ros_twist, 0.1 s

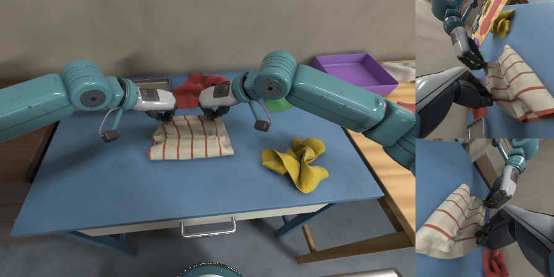R 552 -57 855, 33 2 -94, 26 96 11, 0, tips 15 37 125, 22 48 125, 4 48 125. L 554 71 855, 33 -2 -94, -24 97 -10, 0, tips 14 -37 126, 19 -50 125, 5 -48 126. Base. Head -6 54. Camera 179 -7 1262, 58 -6 -81, -10 -99 0

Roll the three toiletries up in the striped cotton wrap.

right_twist: {linear: {x: -0.060, y: 0.000, z: 0.015}, angular: {x: -0.03, y: -0.34, z: 0.24}}
right_gripper: {position: 0.000}
right_thumb: {thumb_x: 0.000, thumb_y: 0.000, thumb_z: 0.000}
right_index: {index_x: 0.000, index_y: 0.000, index_z: 0.000}
right_middle: {middle_x: 0.000, middle_y: 0.000, middle_z: 0.000}
left_twist: {linear: {x: -0.058, y: 0.000, z: 0.021}, angular: {x: 0.05, y: -0.36, z: -0.17}}
left_gripper: {position: 0.000}
left_thumb: {thumb_x: 0.000, thumb_y: 0.000, thumb_z: 0.000}
left_index: {index_x: 0.000, index_y: 0.000, index_z: 0.000}
left_middle: {middle_x: 0.000, middle_y: 0.000, middle_z: 0.000}
cmd_vel: {linear: {x: 0.000, y: 0.000}, angular: {z: 0.00}}
head: {pan: 0.00, tilt: 0.00}
